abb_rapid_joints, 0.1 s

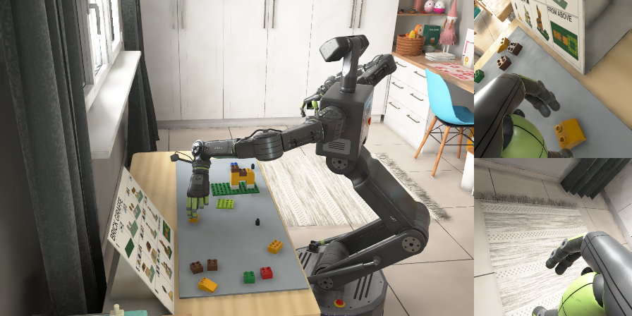R joints 52 119 -78 114 88 -27 17, 300 -556 90, 0 2 -100, 97 -24 0, 50, tips 15 14 124, 24 79 125, 6 79 126, -10 40 66, -21 39 60. L joints 94 69 -112 87 63 -96 128, 427 548 49, -1 1 -100, 29 -96 -1, 49, tips 15 -15 124, 23 -78 125, 6 -78 125, -10 -40 66, -21 -39 59. Torso joints 305. Base. Camera -280 1856 911, 35 -84 -40, -92 -39 1
T_ROB_R: MoveAbsJ [51.7,118.9,-77.7,113.8,88.2,-26.9,16.9], vmax, fine, tool0;
T_ROB_R: g_MoveTo 49.6;
T_ROB_R: Set_thumb [15.2,14.4,123.9];
T_ROB_R: Set_index [23.7,78.7,125.3];
T_ROB_R: Set_middle [6.1,79.3,125.6];
T_ROB_R: Set_ring [-9.9,40.4,65.9];
T_ROB_R: Set_little [-20.9,39.0,59.7];
T_ROB_L: MoveAbsJ [94.3,68.6,-111.7,87.0,62.5,-95.5,127.8], vmax, fine, tool0;
T_ROB_L: g_MoveTo 48.6;
T_ROB_L: Set_thumb [14.6,-14.7,124.0];
T_ROB_L: Set_index [23.4,-78.2,125.2];
T_ROB_L: Set_middle [5.9,-78.3,125.0];
T_ROB_L: Set_ring [-9.8,-40.3,66.1];
T_ROB_L: Set_little [-21.0,-39.4,59.3];
Set_torso [305.4];
Set_base [0.0,0.0,0.0];

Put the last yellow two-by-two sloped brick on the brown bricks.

T_ROB_R: g_MoveTo 49.2;
T_ROB_R: Set_thumb [15.4,14.5,123.9];
T_ROB_R: Set_index [23.6,78.9,125.3];
T_ROB_R: Set_ring [-10.0,40.5,66.1];
T_ROB_R: Set_little [-20.6,39.0,59.7];
T_ROB_L: MoveAbsJ [93.1,68.1,-111.8,86.4,62.5,-94.5,128.5], vmax, fine, tool0;
T_ROB_L: g_MoveTo 48.0;
T_ROB_L: Set_thumb [14.6,-14.8,124.0];
T_ROB_L: Set_middle [5.9,-78.4,125.0];
T_ROB_L: Set_ring [-9.8,-40.3,66.2];
T_ROB_L: Set_little [-20.7,-39.4,59.3];
Set_base [0.0,-0.1,0.0];
